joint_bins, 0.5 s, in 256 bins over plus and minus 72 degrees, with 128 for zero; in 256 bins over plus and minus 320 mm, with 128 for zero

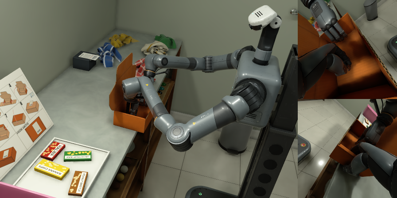R joints 41 43 -39 102 81 -76 -38, 542 -83 827, -1 -6 -100, 3 100 -6, 22, tips 16 36 122, 26 74 124, 6 75 123, -15 75 120. L joints 43 37 -40 97 70 -79 -30, 567 73 817, -1 17 -99, -16 97 17, 0, tips 15 -40 122, 24 -51 122, 6 -50 123, -13 -51 121. Torso joints 585. Base. Camera 192 1368 1723, 20 -84 -51, -95 -29 11

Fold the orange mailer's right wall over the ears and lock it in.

128 128 129 128 129 128 128 92 128 126 128 128 126 128 128 126 128 128 126 128 128 128 128 128 128 128 128 2 128 128 128 128 128 128 128 128 128 128 128 128 128 128 128 128
